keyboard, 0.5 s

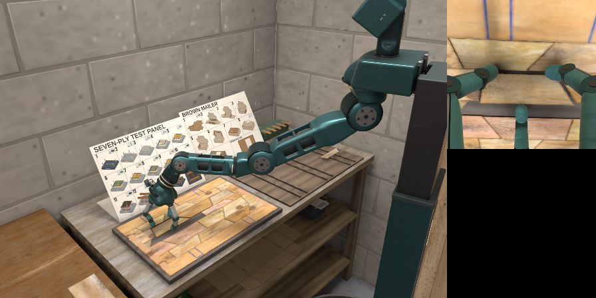R -235 829 1129, -4 100 4, 96 2 26, 69, tips 0 -43 153, 37 22 152, -37 21 152. Base. Camera 867, -1 44 90, 100 3 0

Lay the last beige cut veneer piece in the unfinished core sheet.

> a5 w7 z2 index -1 -1 0
